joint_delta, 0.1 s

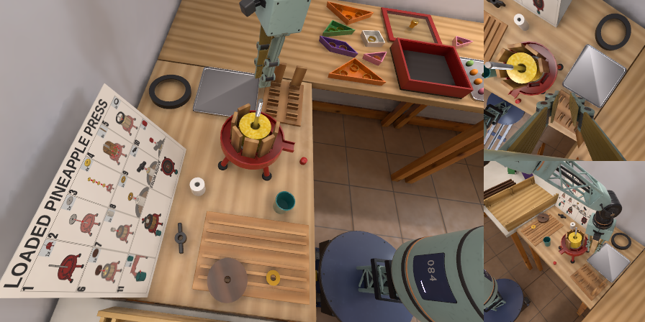R joints 34 37 93 1 50 -58, 710 -451 197, 0 1 -100, 40 -92 -1, 28. Torso joints 146. Base. Camera 746 74 680, -2 -45 -89, -99 -12 8

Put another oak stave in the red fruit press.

R537514489492493558500 B500500500
